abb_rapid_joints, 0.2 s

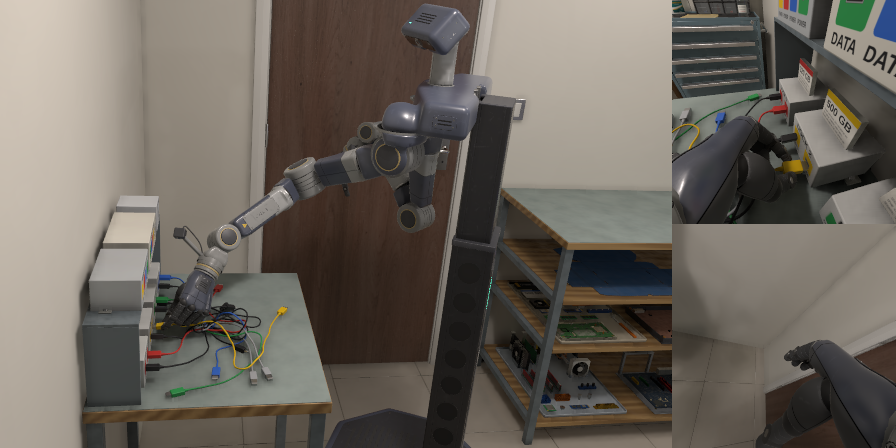R joints 27 5 -3 128 14 -98 -17, 390 -279 134, 0 0 -100, 100 0 0, 96, tips 15 -12 123, 21 106 124, 4 106 125, -13 107 122, -28 104 102. L joints -14 64 104 71 -103 -24 96, 502 556 37, 51 31 -80, 51 -86 -1, 4, tips 14 -33 124, 17 -59 126, 7 -45 62, -10 -43 56, -22 -42 51. Torso joints 661. Base. Camera -224 1760 834, 26 -90 -36, -95 -30 8
T_ROB_R: MoveAbsJ [26.9,5.0,-3.4,128.1,14.4,-98.1,-16.8], vmax, fine, tool0;
T_ROB_R: g_MoveTo 96.0;
T_ROB_R: Set_thumb [14.9,-12.0,123.1];
T_ROB_R: Set_index [21.1,105.7,124.2];
T_ROB_R: Set_middle [4.0,106.3,125.3];
T_ROB_R: Set_ring [-12.5,106.7,121.6];
T_ROB_R: Set_little [-28.2,104.4,102.2];
T_ROB_L: MoveAbsJ [-14.4,63.6,104.3,71.5,-103.3,-24.4,95.7], vmax, fine, tool0;
T_ROB_L: g_MoveTo 4.1;
T_ROB_L: Set_thumb [14.4,-33.1,124.3];
T_ROB_L: Set_index [17.4,-59.0,126.0];
T_ROB_L: Set_middle [6.7,-45.4,62.2];
T_ROB_L: Set_ring [-9.9,-43.1,55.6];
T_ROB_L: Set_little [-21.8,-42.2,50.7];
Set_torso [661.4];
Set_base [0.0,0.0,0.0];

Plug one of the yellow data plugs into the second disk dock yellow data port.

T_ROB_R: MoveAbsJ [26.8,5.1,-3.5,128.0,14.3,-98.0,-16.7], vmax, fine, tool0;
T_ROB_L: MoveAbsJ [-14.0,63.5,103.6,70.7,-103.7,-25.0,96.3], vmax, fine, tool0;
T_ROB_L: g_MoveTo 0.0;
T_ROB_L: Set_thumb [18.1,-52.0,118.1];
T_ROB_L: Set_index [19.1,-38.9,118.0];
T_ROB_L: Set_middle [6.7,-45.0,62.6];
T_ROB_L: Set_ring [-10.2,-42.4,55.9];
T_ROB_L: Set_little [-21.4,-42.2,50.6];
Set_base [0.2,0.1,0.0];
